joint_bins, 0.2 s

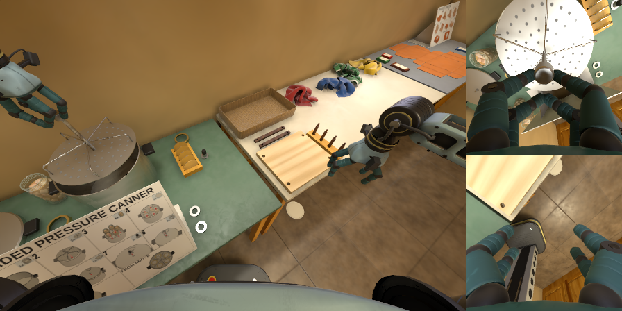R joints 80 82 -84 116 -93 86 -40, 404 -355 230, 0 0 -100, -27 -96 0, 79, tips 19 -48 131, 19 47 131, -19 47 131, -19 -47 131. L joints 130 72 -117 83 -79 103 -81, 460 463 393, 0 -1 -100, -2 -100 1, 18, tips 18 17 130, 19 -18 130, -19 -5 127, -19 5 126. Torso joints 751. Base. Head 0 53. Camera 128 1 683, 60 0 -80, 0 -100 0

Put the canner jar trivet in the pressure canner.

128 128 128 128 128 128 128 182 128 128 128 128 128 128 128 128 128 128 128 128 124 131 128 125 125 124 123 7 128 128 128 128 128 128 128 128 128 128 128 128 128 128 128 128 128 128
